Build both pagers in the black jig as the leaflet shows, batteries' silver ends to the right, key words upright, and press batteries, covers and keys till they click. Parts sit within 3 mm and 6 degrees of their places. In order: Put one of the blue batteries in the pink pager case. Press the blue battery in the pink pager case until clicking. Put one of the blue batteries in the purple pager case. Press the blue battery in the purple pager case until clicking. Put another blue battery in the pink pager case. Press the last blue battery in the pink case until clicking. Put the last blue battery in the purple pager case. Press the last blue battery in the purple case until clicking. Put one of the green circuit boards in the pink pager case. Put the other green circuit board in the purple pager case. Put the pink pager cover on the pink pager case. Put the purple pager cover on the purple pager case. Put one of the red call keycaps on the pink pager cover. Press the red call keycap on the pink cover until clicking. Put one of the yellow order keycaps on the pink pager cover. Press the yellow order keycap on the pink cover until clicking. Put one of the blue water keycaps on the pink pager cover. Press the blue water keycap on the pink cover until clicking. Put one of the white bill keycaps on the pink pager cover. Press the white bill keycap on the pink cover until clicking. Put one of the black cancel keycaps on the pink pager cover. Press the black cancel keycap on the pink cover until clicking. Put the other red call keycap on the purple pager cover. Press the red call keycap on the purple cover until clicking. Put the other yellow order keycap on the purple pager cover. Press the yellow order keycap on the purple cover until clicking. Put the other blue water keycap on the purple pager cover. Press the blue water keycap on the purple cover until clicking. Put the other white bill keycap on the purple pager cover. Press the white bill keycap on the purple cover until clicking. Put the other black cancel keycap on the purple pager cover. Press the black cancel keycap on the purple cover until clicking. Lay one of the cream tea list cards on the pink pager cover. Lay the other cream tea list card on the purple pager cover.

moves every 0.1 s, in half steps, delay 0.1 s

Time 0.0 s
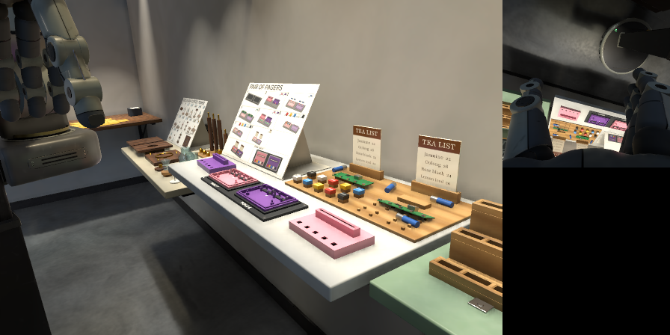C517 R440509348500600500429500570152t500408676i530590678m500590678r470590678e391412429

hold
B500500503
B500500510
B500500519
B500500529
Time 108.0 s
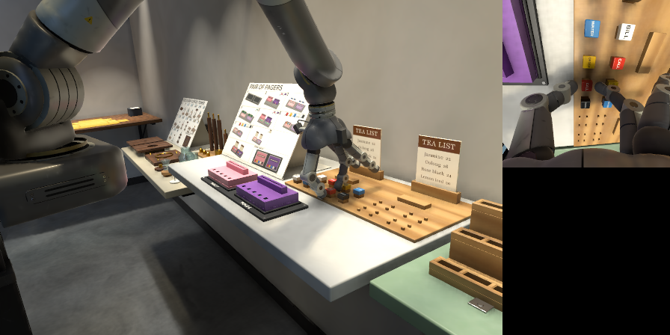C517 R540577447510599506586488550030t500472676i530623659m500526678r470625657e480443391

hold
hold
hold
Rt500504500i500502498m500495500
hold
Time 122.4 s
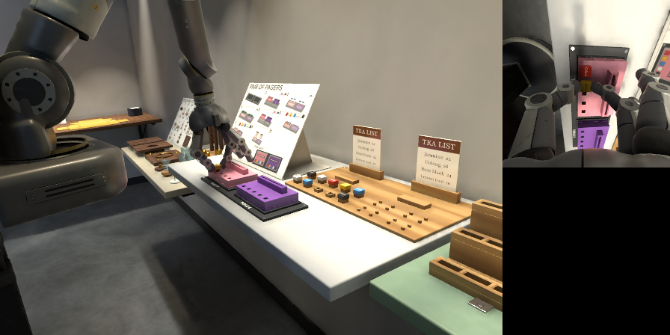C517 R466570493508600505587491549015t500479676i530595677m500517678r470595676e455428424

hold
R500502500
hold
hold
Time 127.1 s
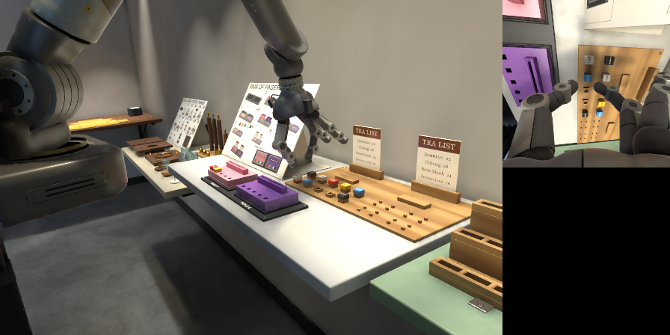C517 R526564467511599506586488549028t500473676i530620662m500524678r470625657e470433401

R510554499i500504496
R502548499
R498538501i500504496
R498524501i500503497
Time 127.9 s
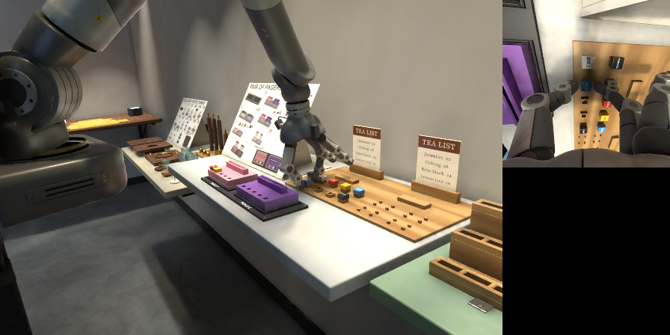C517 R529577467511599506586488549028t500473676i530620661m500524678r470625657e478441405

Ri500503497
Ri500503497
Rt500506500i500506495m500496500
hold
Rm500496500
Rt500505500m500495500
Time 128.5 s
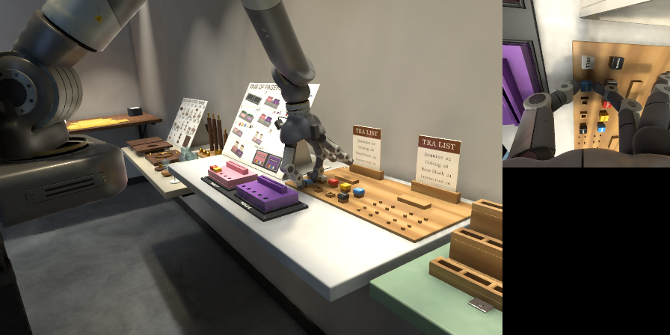C517 R529577467511599506586488549021t500477676i530623659m500521678r470625657e478441405

Rt500505500
Rt500501500m500499500
Rt500503498i500499501m500495498r500499501
Rt500506497i500495504m500490496r500495504
R500488500i500491508r500492507
R498466501t500507498m500490497r500492507
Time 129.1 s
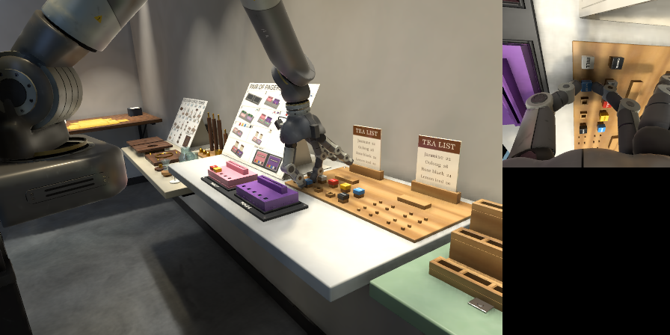C517 R529577467511599506586488549016t500480676i530623659m500519678r470623658e478441405

R492446502i500492506m500490497r500492506
R485436504i500492506r500492506
R473428508i500492506r500492505e461462486
R460422513i500492505r500492505e453458488
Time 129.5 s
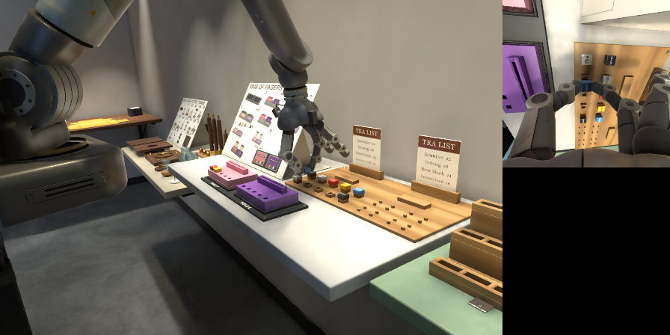C517 R527567467511599507586487549015t500480676i530613667m500519678r470613666e472436403

R443428518i500496503r500493504e447458496
R427442527r500492504
R413462531i500498501r500493504
R405478531i500501500r500493503
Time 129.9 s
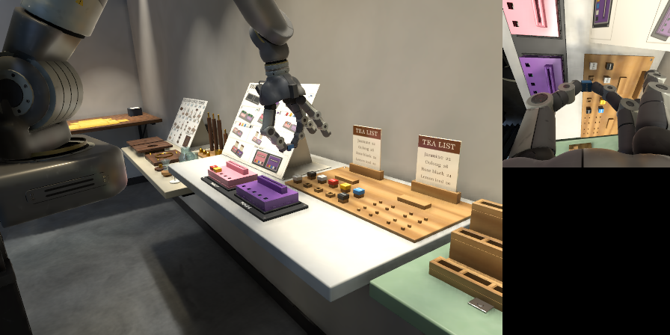C517 R515552472511599507586487549015t500480676i530607671m500519678r470604672e460426401

R402492534r500494503
R402500534
R402508534r500496502
R403516532e479494523
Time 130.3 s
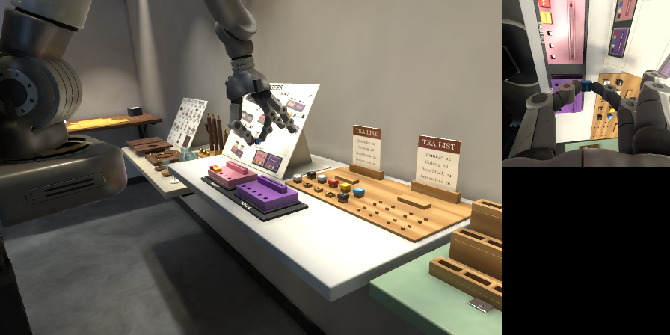C517 R494549479511599506586487549015t500480676i530606672m500519678r470597675e449420405

R413532529
R428552525
R445562520
R464564512
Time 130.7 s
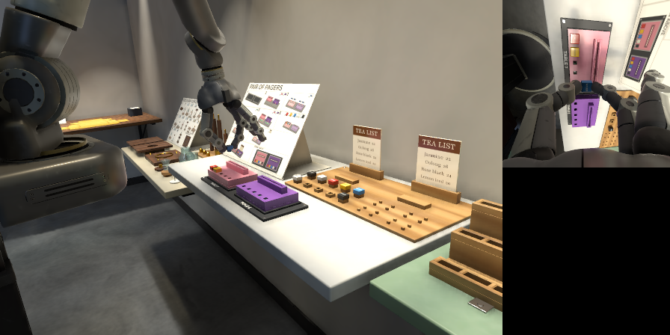C517 R475556485511599506586487549015t500480676i530607671m500519678r470594677e447420412

R483552507
R492540502
R498524499500500500500
R499510498
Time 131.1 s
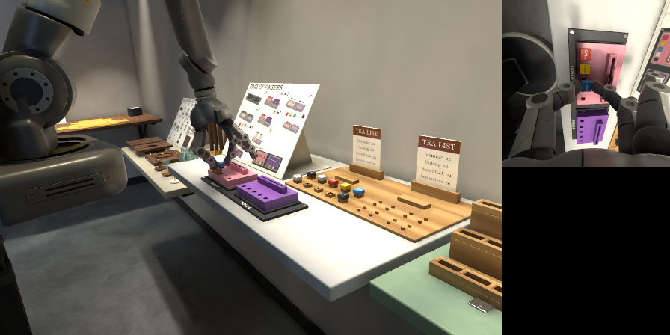C517 R470568487511599506586488549015t500480676i530607671m500519678r470594677e451424420

R502502499
hold
hold
R500500500
hold
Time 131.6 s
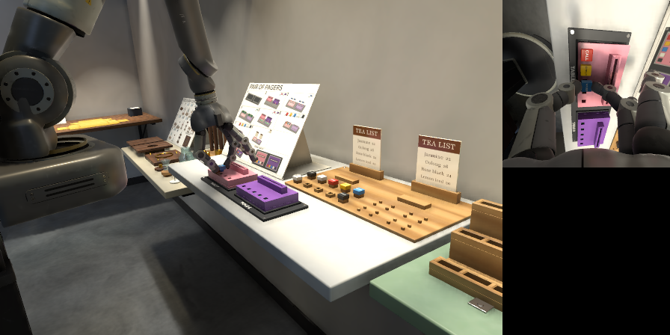C517 R469569487511599506586488549015t500480676i530607671m500519678r470594677e451424420

hold
R498500501499500504500
R498502501
R502508499
R500510500
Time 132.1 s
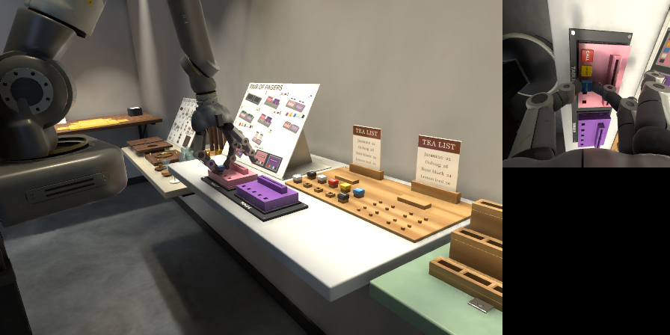C517 R469570487509599506587490549015t500480676i530607671m500519678r470594677e453425420

R500508500
R500506500
R499504498
hold
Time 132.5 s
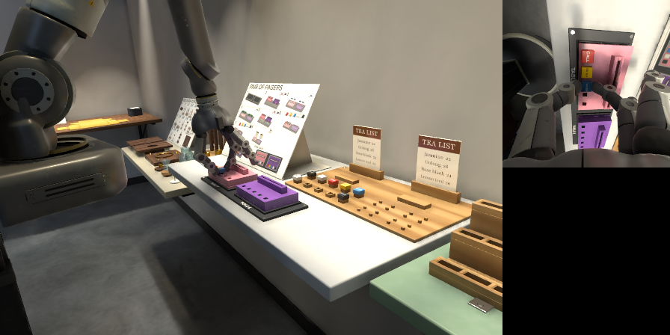C517 R469571487509599506587490549015t500480676i530607671m500519678r470594677e453426421

hold
R500500500
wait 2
Rt500503499i500501500m500495498
Rt500499500m500499500
Rt500498500m500502500
Rt500497500m500503500
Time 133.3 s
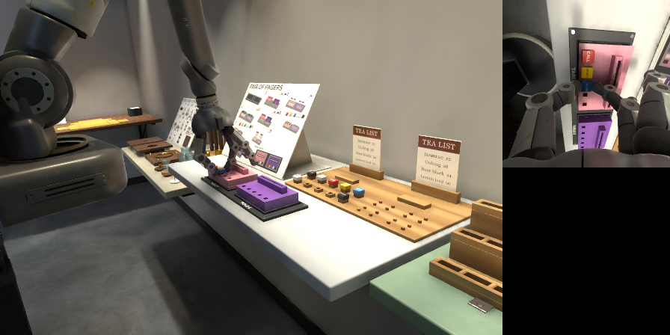C517 R469571487509599506587490549017t500479676i530607671m500520678r470594677e453426421

Rt500496500i500499501m500504500
Rt500495500i500505497m500504500r500509496
Ri500511492r500517491
Ri500513490r500523486
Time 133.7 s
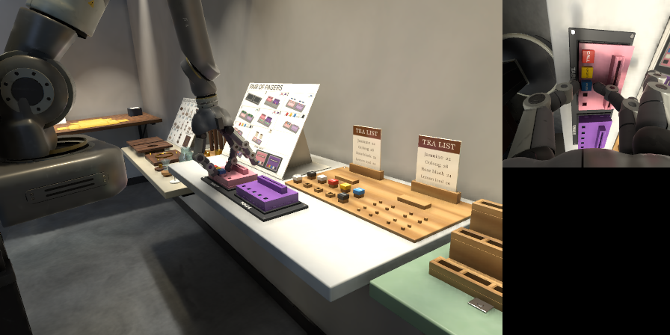C517 R469571487509599506587490549025t500475676i530609670m500524678r470598675e453426421

Rr500520486
Ri500509493
R500488500i500505496r500509493
R500466500i500505496
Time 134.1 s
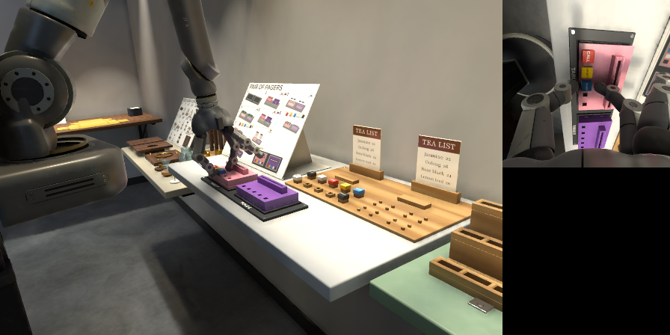C517 R469571487509599506587490549028t500473676i530620661m500525678r470620661e453426421

R510462506502500493500i500503497r500503497e482484480
R530480517508500483500r500501499e479490500
R532506518508500483500i500503497
R515524510
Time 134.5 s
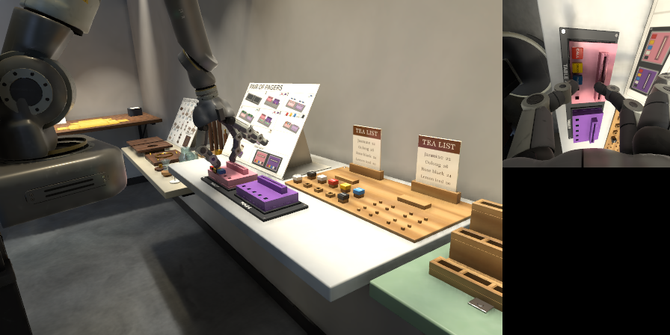C517 R473566489516598509586481548028t500473676i530621660m500525678r470624657e450423419

R503532503
R504538501
R507538502t500496502i500504496
R509536504t500493504
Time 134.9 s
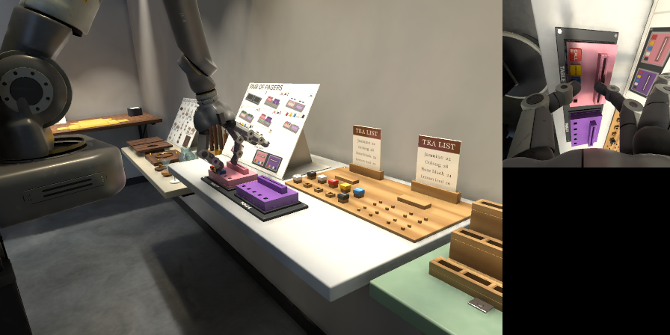C517 R473568489517598509585481549022t500479672i530622660m500525678r470625657e450424422

Rt500491506
Rt500489507i500503497
R512532507503500495500t500487507
Rt500486508i500503497
Rt500484508
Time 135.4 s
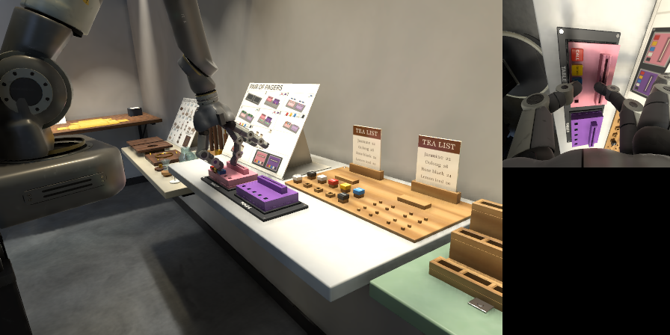C517 R473569489516598509585481549021t500480672i530621660m500525678r470625657e451425422

Rt500483509
Rt500482509i500503497
Rt500481508
Rt500480508
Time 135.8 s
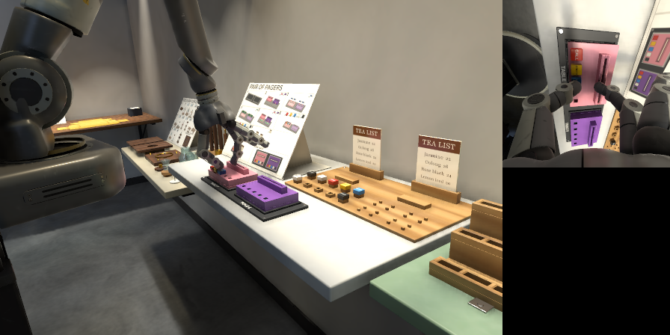C517 R473568489516598509585482549022t500479674i530620661m500525678r470625657e451425422

Rt500479508i500503497
R510524506t500478508
R510500506t500477507i500503497
R505470503t500478506i500503497
